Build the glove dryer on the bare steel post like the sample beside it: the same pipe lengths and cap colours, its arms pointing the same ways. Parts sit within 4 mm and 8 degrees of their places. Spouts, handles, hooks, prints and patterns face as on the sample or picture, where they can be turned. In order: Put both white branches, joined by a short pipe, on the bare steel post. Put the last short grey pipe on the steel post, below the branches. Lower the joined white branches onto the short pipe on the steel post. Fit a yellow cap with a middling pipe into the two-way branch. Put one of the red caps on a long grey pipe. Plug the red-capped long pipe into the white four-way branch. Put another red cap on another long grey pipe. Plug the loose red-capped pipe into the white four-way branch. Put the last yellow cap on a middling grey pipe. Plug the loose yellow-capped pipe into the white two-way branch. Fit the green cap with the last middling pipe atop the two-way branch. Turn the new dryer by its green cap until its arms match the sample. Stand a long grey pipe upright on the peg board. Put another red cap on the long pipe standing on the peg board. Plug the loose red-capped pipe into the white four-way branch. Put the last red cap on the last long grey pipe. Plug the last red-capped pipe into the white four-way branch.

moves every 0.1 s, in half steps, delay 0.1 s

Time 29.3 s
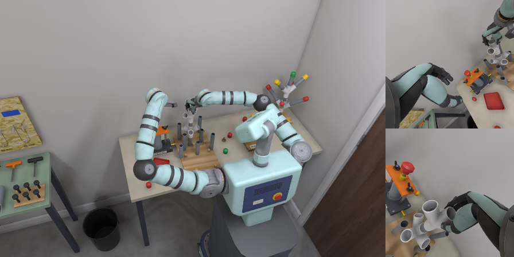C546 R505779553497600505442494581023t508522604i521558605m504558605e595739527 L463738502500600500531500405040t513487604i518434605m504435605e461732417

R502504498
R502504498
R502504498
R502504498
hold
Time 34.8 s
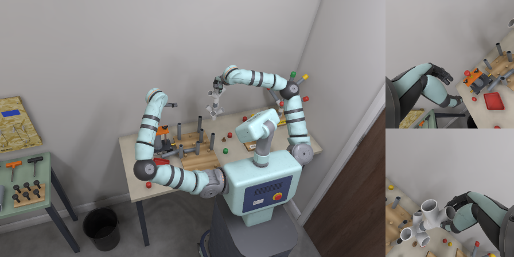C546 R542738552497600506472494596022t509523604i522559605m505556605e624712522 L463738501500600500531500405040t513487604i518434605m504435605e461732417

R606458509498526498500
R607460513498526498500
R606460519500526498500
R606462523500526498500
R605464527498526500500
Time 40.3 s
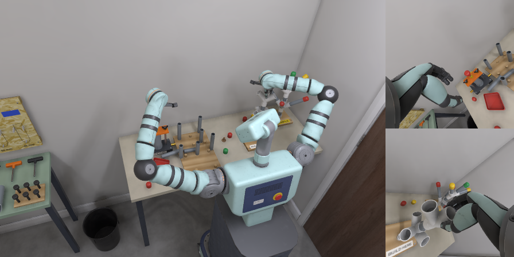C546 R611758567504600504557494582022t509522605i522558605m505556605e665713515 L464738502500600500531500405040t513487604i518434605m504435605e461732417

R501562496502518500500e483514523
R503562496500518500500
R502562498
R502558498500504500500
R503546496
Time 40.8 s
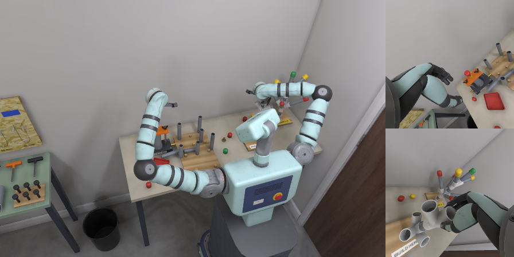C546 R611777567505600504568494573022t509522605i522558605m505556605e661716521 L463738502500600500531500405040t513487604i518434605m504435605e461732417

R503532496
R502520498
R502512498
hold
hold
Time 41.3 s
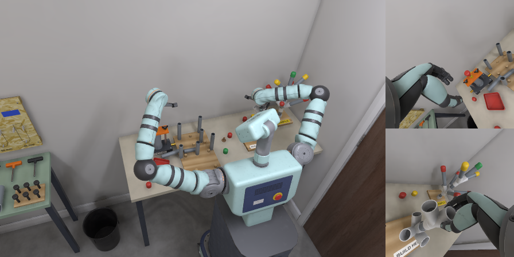C546 R611785567505600504568494573022t509522605i522558605m505556605e660719524 L463738502500600500531500405040t513487604i518434605m504435605e461732417

R502496498
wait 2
L501498496
L493504495502496498500
L485510493503492495500
L477518491504488493500e489518492
L473528495504486491500e487524491
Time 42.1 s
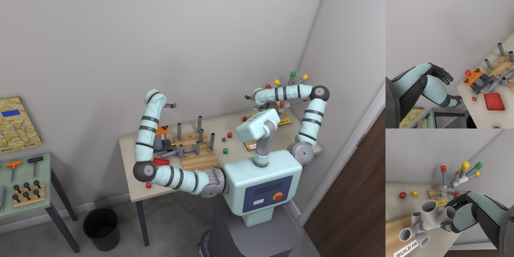C546 R611785567505600504568494573022t509522605i522558605m505556605e660720524 L462740501502600501534501406040t513487604i518434605m504435605e460735416

L474538499504486489500
L478548508503486486500
L488554520503488484500e477546514
L504560533503490484500e474554529
L527562548501496486500e477548546
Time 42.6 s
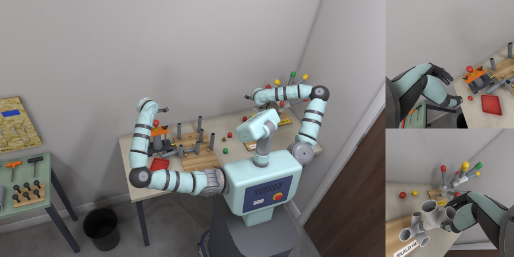C546 R611785567505600504568494573022t509522605i522558605m505556605e660719524 L455752503514599505546499411040t513487604i518434605m504435605e454746416

L545562560498502489500e480544561
L568554569499508494500e485534575
L588548572499510496500e492528584
Re500502502 L600536571498514502500e500512592
Re502502502 L608526564498516508500e508496591
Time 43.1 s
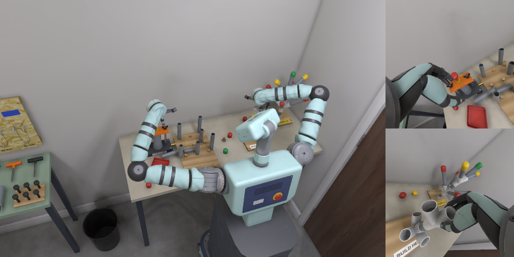C546 R611785567505600504568494573022t509522605i522558605m505556605e660719524 L469768521523597504543493410040t513487604i518434605m504435605e450756433

Re502502502 L610520552500516512500e515482587
L604516541499516514500e519476579
Re498500502 L592510530501514516500e525470568
L578506519503512517500e526466554
L561504512501510515500e524470544
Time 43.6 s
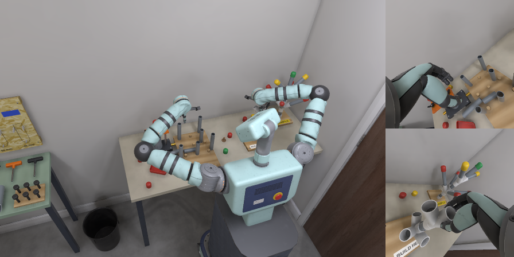C546 R611785567505600504568494573022t509522605i522558605m505556605e661719524 L497774535511599499531496405040t513487604i518434605m504435605e455750455

L546500507502508511500e522474533
L530500502502506509500e512488521
L514498501e506496511
L504496499
hold
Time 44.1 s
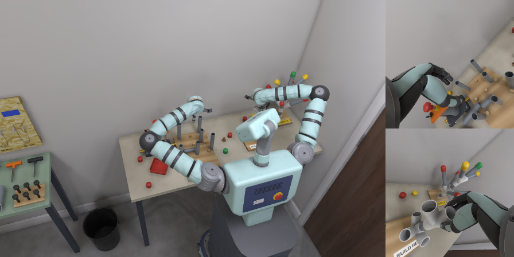C546 R611785567505600504568494573022t509522605i522558605m505556605e660719524 L507776537501600500524500403040t513487604i518434605m504435605e459744463

hold
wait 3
L500496498
L498496498
hold
hold
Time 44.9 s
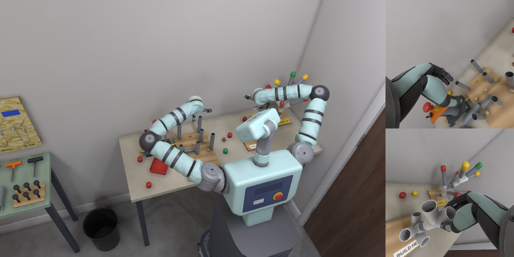C546 R611785567505600504568494573022t509522605i522558605m505556605e660719524 L507776537501600500524500403040t513487604i518434605m504435605e459744462

hold
Lt500502500i500498500m500499500
Lt500508501i501491501m500494501
Lt500516501i501485501m501485501
Lt500519499i502480499m502479500
Lt500515498i501487498m502481499
Lt500510498i501492498
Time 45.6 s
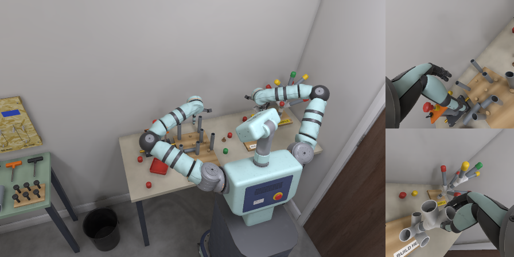C546 R611785567505600504568494573022t509522605i522558605m505556605e660719524 L507776537501600500524500403073t513503605i519416606m505418606e459744462

Li501496499
hold
hold
L500514498t500499500i500504501m500502500
L498536498t500493501i500510501m500508500
Rt503521493i498491498 L496562497t500488501i500512501m500512500
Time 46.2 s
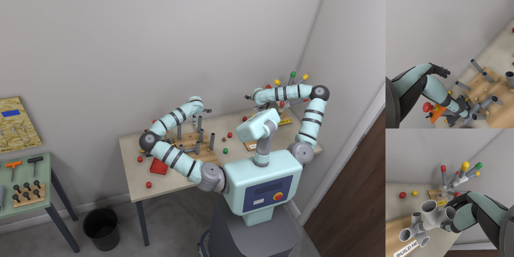C546 R611785567505600504568494573022t509522605i522558605m505556605e660719524 L507777537501600500524500403081t513510603i520411605m506411605e459745462

L496584497t500485501i500512500m500512500
L494596499t500487500i500511500m500512500
L494600499t500488500i500511500m500512500
L496602499t500497500i500501500m500502500
L498602500t500490500i500504500m500505500
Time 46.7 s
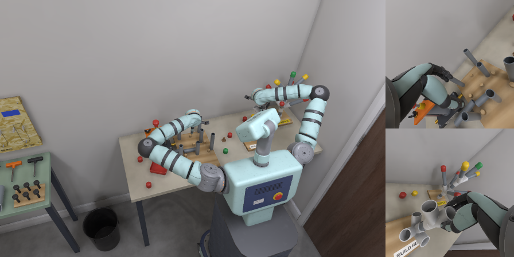C546 R611785567505600504568494573022t509523604i522558605m505556605e660719524 L505801537501600500525500403052t513493604i520430606m506428605e456756462

L500602502t500496500i500503500m500504500
L505600503t500495500m500504500
L509596506t501488498i499508499m500507499
L509588506t500499500i500501500m500501500
L508566502t500502500
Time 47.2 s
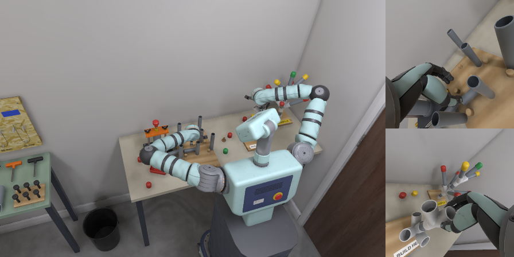C546 R611785567505600504568494573022t509523604i522558605m505556605e660719524 L505829539501600500525500403038t513485604i520435605m506434605e457773465

L504542499
L502518498
Lt500502500
hold
hold
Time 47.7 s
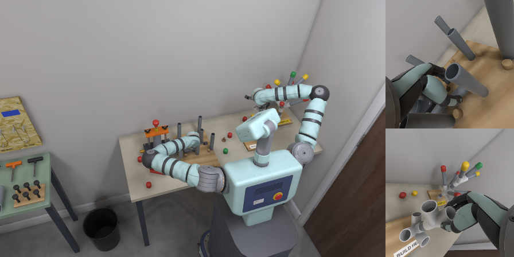C546 R611785567505600504568494573022t509523604i522558605m505556605e660719524 L506841539501600500525500403040t513487604i520435606m506434605e458780466

hold
L500506500
L500516500500502502500
L500524500
L500528498e505514505
L502524498
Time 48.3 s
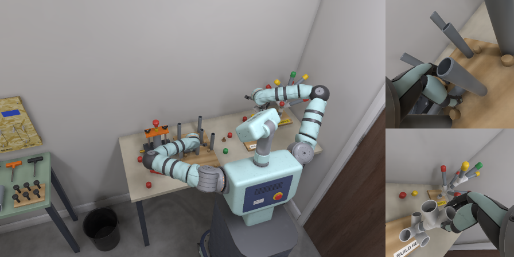C546 R611785567505600504568494573022t509523604i522558605m505556605e660719524 L506845540500600500524500403040t513487604i520435606m506434605e458783466

L502516498
L502508498
hold
hold
Lt500497500i500503500m500503500
L500496498t500495500i500506500m500505500
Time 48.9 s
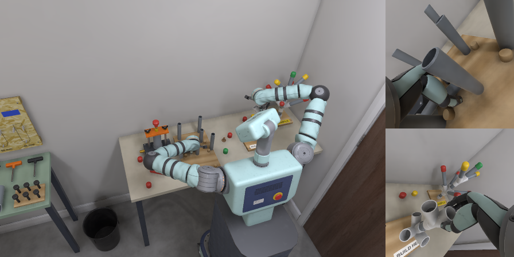C546 R611785567505600504568494573022t509523604i522558605m505556605e660719524 L506849540500600500524500403040t513487604i520435606m506434605e459785467

Lm500505500
Lt500496500i500506500m500505500
Lt500496500i500506500m500505500
Li500506500m500505500
Lt500496500i500506500m500505500
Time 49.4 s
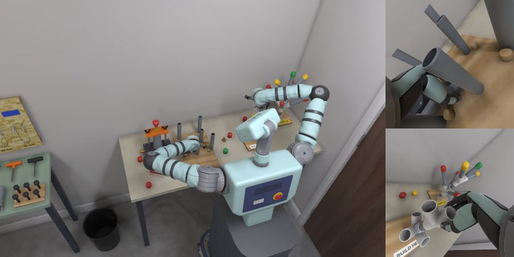C546 R611785567505600504568494573022t509523604i522558605m505556605e660719524 L506849540500600500524500403026t513481604i520443606m505441605e459785467

Lt500496500i500506500m500505500
Lt500501500i500501500m500505500
Lm500505500
Lt500494499i499505498m500502499
Lt501484496i499509497m500504497
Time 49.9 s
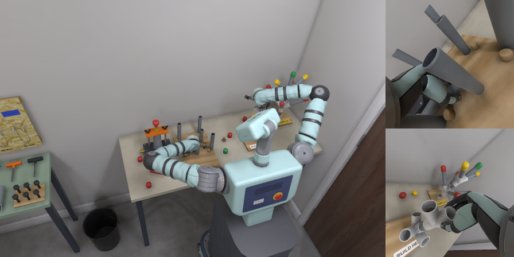C546 R611785567505600504568494573022t509523604i522558605m505556605e660719524 L506849540500600500524500403023t513482605i520446606m506447606e459785467

Lt502477493i498512496m499506496
Lt502477493m499508496
Lt503479494
Li498512496
hold
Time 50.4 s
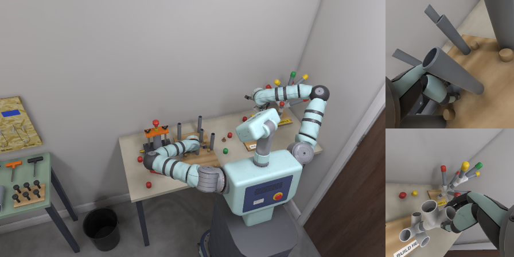C546 R611785567505600504568494573022t509523604i522558605m505556605e660719524 L506849540500600500524500403019t512479604i520448605m505447605e459785467

hold
L500480498
L500462500
R503490496 L502452502
R503484496500498500500 L502446502
R503470496500494500500 L502442502
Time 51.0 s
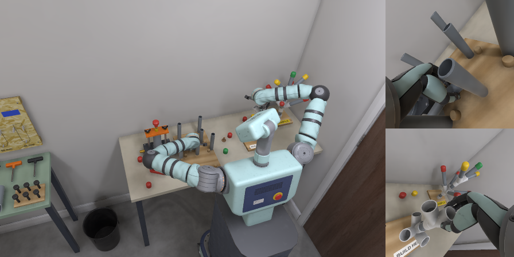C546 R611785567505600504568494573022t509523604i522558605m505556605e661719524 L506843540500600500524500403019t512479604i520448605m505447605e458781467

R502454498502490500500 L502438502
R502436498502484500500 L502420500500500498500
R501420496500480500500 L502404498501500496500
R501408496500478500500 L504396499502500488500
R500402498500478500500 L508396500504500478500
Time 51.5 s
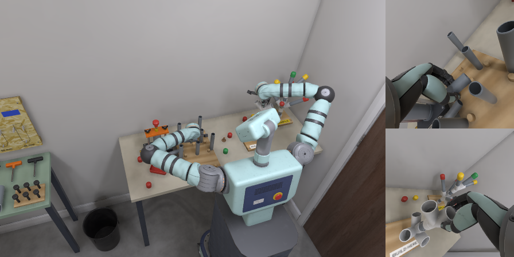C546 R611772567504600504559494581022t508523604i522558605m505556605e665717519 L506823541502600501524500403019t512479604i520448605m505447605e457770466

R500400498500476500500 L522404502506500471500e495458485
R501400496500476500500 L538414505507500467500
R502400498502478500500 L549422510509500465500
R502402500502480500500 L559430512509500463500
R507410504500484500500 L567438513507500463500
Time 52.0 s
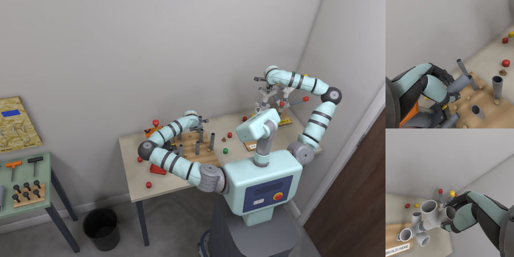C546 R611745567503600505540494592022t508523604i522558605m505556605e670714513 L514798543528596506524499403019t512479604i520448605m505447605e456760463

R515418509500490498500 L573446514507500463500
R524432521500494498500 L577452515509500463500
R533446531 L578456516509500463500
R541462541502500500500 L582462518509500463500
R544476543 L584466519509500463500
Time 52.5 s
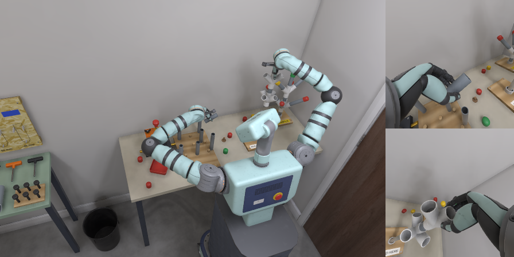C546 R616725572503600505531495595022t508523604i522559605m505556605e668711512 L535784548559579513523498403019t512479604i520448605m505447605e459761470

R542484537 L584470519509500463500
R531490529 L586472517509500463500
R517492516 L586474517509500463500
R509494506 L586478519509500463500
L586482519509500463500
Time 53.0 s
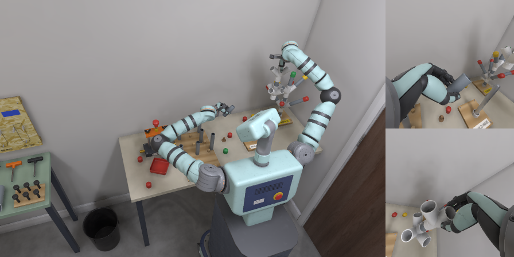C546 R626722582502600505531494595022t508523604i522559605m505557605e669714515 L560775554583554518522498403019t512479604i520448605m505447605e469771483

L586484519509500463500
L588488521509500463500
L589492522509498463500
L589496522509498463500e597582527
L591500524509500465500e602576518
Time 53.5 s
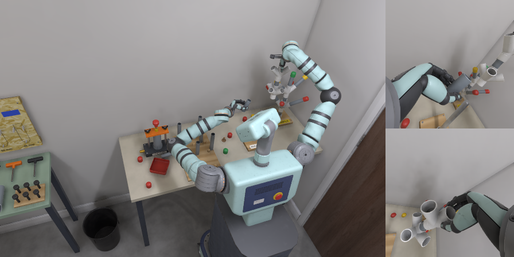C546 R626722583503600505531494595022t508523604i522559605m505556605e669714515 L585771560596521520521498402019t512479604i520448605m505447605e489790495

L591506524507500473500e606562511
L585512523504498482500e598540507
L562516514502498490500
Rt505521493i497490498 L537516507
L516510503
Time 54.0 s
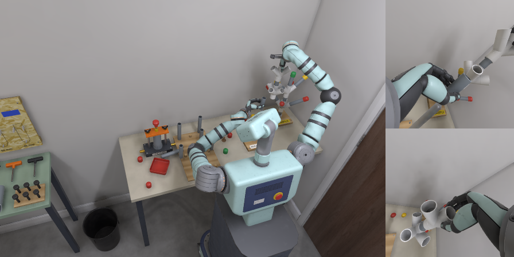C546 R627723583502600505531494595022t508523604i522559605m505556605e669715515 L608773567598499521521497402019t512479604i520448605m505447605e514804498

hold
hold
hold
hold
Rt502521493i498489497
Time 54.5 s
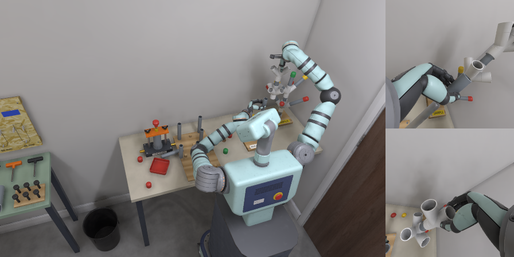C546 R626722583503600505531494595022t510523604i521559606m505556605e669715515 L610775568598499521521498402019t512479604i520448605m505447605e517805498

R497494495 Lm500507498
R495492495 L495496497
hold
hold
hold
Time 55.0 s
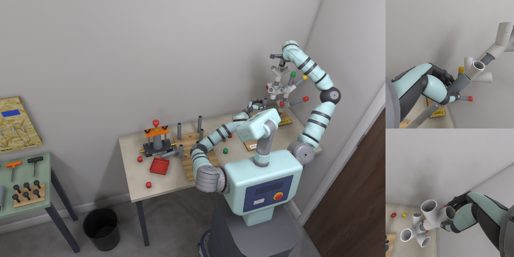C546 R626722583503600505531494595022t509523604i521559606m505557605e668714515 L610775568598499521521498402019t512478604i520447606m505446605e516805498

hold
hold
L499500496
L497506495500500498500
L497508495501500496500
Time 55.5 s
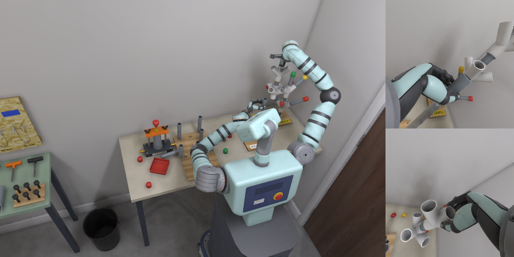C546 R626722583502600505531494595022t509523604i521559606m505557605e668714515 L610775568598499521521498402019t512478604i520447606m505446605e516805498

L498508498
L498508498
L499508496
L499506496
L499506496
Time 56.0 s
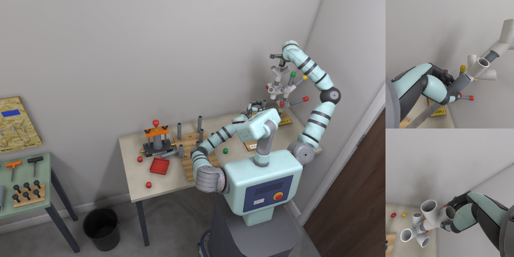C546 R626722583503600505531494595022t509523604i521559606m505557605e668714515 L610779568598497521521497402019t512478604i520447606m505446605e517808496

L499508496
hold
Rt502520493 L498500498
hold
hold
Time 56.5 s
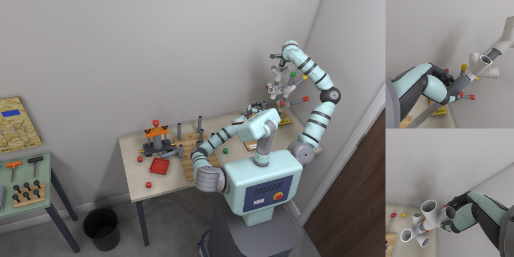C546 R626722583503600505531494595022t509523604i521559606m505556605e668714515 L610781568598497521521497402019t512478604i520447606m505446605e517809495

hold
hold
L497510495t504483495i498511496
L497526495t503485496i498510497m500506498
L499544496t503487496i499509497m500505498
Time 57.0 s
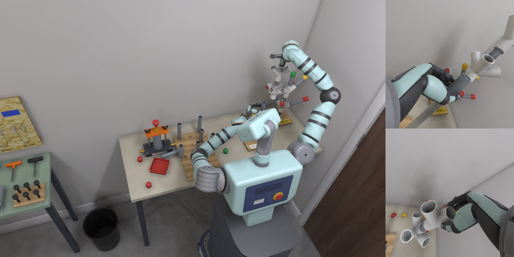C546 R626722583502600505531494595022t508523604i521559606m505556605e668714515 L610783568598497521521497402019t513479604i520447606m505447605e517810495

L499558496t502488497i499508498m500504498e502526480
L499568496499500504500t502489498e500524482
L497572495498500508500t502490498m499503499e497520485
L497572495497500514500
L499572496496500518500
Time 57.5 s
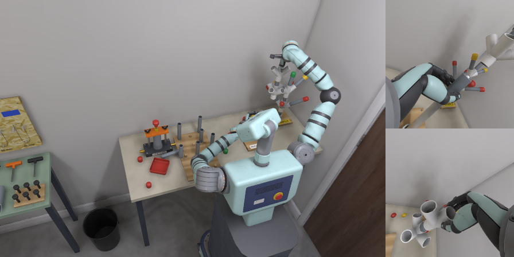C546 R626722583502600505531494595022t508523604i521559606m505556605e668714515 L610801568598501521521497402020t513479605i520447606m506446605e517817490

L499572496496500518500t502491498i499508498
L499570496496500520500
L499572496494500519500
L498572498495500517500
L498570498496500518500e504498503
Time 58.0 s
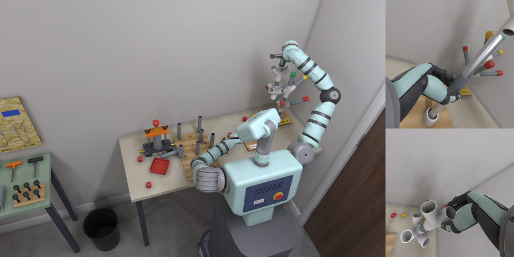C546 R626722583503600505531494595022t508523604i521559606m505556605e668714515 L610823568596519521522497402020t513479605i521447606m505446606e517820488

L499564496496500518500e505496503
L499550496497500514500
L499536496498500510500
L499526496
L499518496t501492498
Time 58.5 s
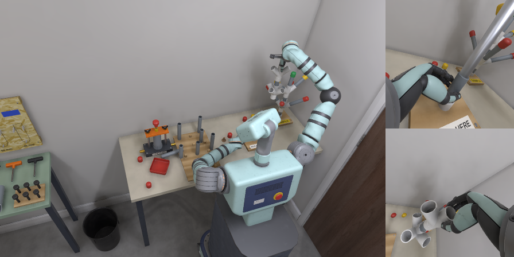C546 R626722583503600505531494595022t508523604i521559606m505556605e668714515 L610837568593530520522498403020t513479605i521447606m505446606e519821487

L499508496
hold
hold
R496494491 Lt500494499i499506498m500503499
R491496486 L501496496t500498500i499502500m500501500
R482498478 Lt500501500i500499500m500499500
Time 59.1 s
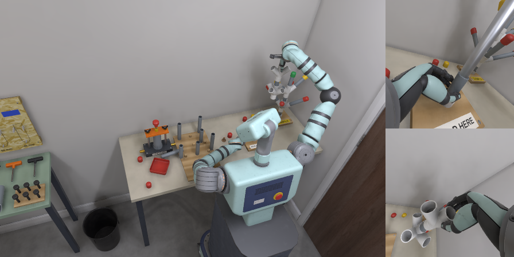C546 R626722582502600505531494595022t508523604i521559606m505556605e668714515 L610841568593531520522498403020t513479604i521447606m505445606e520822486

R473500470 L499494496t500501500i500499500m500499500
R463506460500502502500 L496494497t500502500i500498500m500498500
R457512451502504502500 L493492496t501503500i500498500m500498500
R457520451502504502500 L481490492t501505500i500493500m500494500
R462522456499504504500 L467484489500500502500t500508500i499489499m500491499
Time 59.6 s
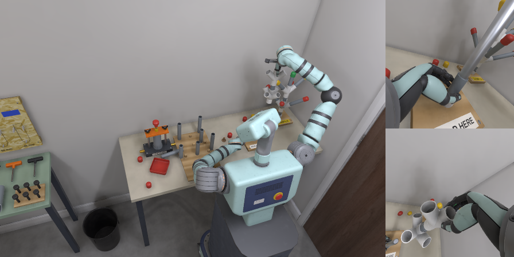C546 R618725574502600506533494594022t508523604i521559606m505556605e668712512 L609840568593531520522497403025t513481605i521444606m505443606e520822486

R470522467t504520493 L456476485501500506500t499506500
R480520478 L453466482502502511500t499503500i499495499
R489512486 L454450477504504521500e428450522
R495504493 L455436469504506529500e424426532
R499500496 L456426465506508534500e428412533
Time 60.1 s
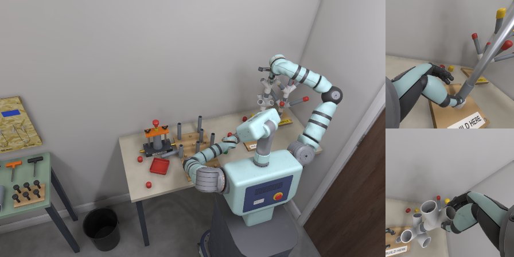C546 R611732567500600506535494594022t508523604i521559606m505556605e668711511 L598833564590540520521501402041t513488605i520434605m505434605e505817488

L458422463505508538500e437402532
L460422464503510537500e447394530
L460422464503510537500e455388524
L460422464503512537500e460382517
L460422464503512537500e469380510
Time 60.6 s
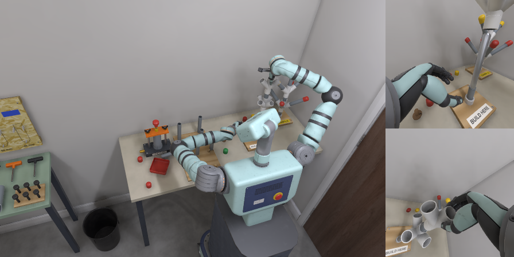C546 R611733567500600506535495594022t508523604i521559606m505556605e668711511 L586814555573566516512511401041t513488605i520434605m505434605e489791495

L460422464501512535500e473382501
L456424465501512537500
L454428464499514536500
L452428464499514536500
L450432464499514536500
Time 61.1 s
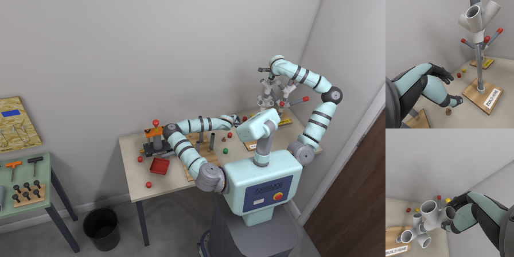C546 R611733567500600506535495594022t508523604i521559606m505556605e668711511 L575798546551585512498514401041t513488605i520434605m505434605e481760494

L448434463497514534500
R499494496 L446436463495514534500
L444438464495514536500
L445440467493514533500
L453446470494514531500
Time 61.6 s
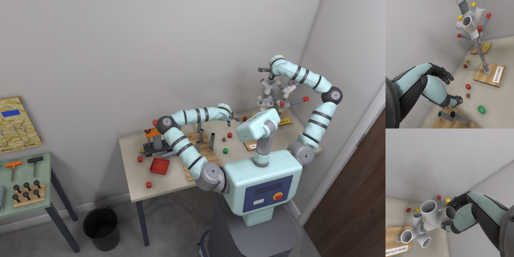C546 R611733567500600506535495594022t508523604i521559606m505556605e668711511 L558780536518598504480508402041t513488605i520434605m505434605e476738483

L466458477495510524500
L477470483497506514500
L489484492498504508500
hold
L500496498
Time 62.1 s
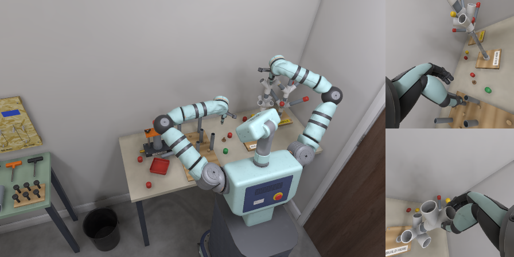C546 R611733567500600506535495594022t508523604i521559606m505556605e668711511 L549771531500600500471500404041t513488605i520434605m505434605e474731476

hold
hold
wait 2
R500496498
R500500500
R500502500
